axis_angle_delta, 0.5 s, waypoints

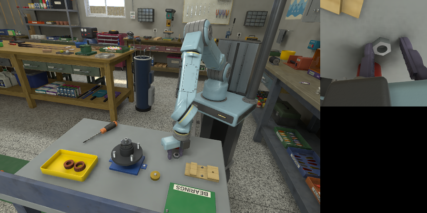R 586 157 14, 1 0 -100, 93 -37 1, 39. Camera 1024 470 505, -63 -63 -46, -72 70 3

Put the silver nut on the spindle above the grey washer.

position: 0.0 0.0 0.0; gripper: 0.0
